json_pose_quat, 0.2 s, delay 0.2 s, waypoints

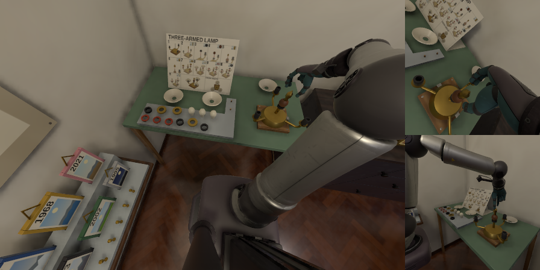R 539 -171 1007, 0 0 -100, 90 43 0, 53, tips 15 13 125, 23 81 125, 6 82 125, -10 40 67, -21 39 59. Base. Camera 8 163 1427, 49 7 -87, 14 -99 0
{"arm": {"position": [0.539, -0.171, 1.007], "rotation": [0.000, -0.535, -0.845, 0.003], "gripper": 0.053, "thumb": [0.015, 0.013, 0.125], "index": [0.023, 0.081, 0.125], "middle": [0.006, 0.082, 0.125], "ring": [-0.010, 0.040, 0.067], "little": [-0.021, 0.039, 0.059]}, "base": [0.000, 0.000, 0.000]}

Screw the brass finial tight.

{"arm": {"position": [0.539, -0.170, 0.998], "rotation": [-0.003, -0.535, -0.845, 0.000], "gripper": 0.035, "thumb": [0.015, 0.023, 0.125], "index": [0.023, 0.071, 0.125], "middle": [0.006, 0.071, 0.125], "little": [-0.022, 0.038, 0.060]}}
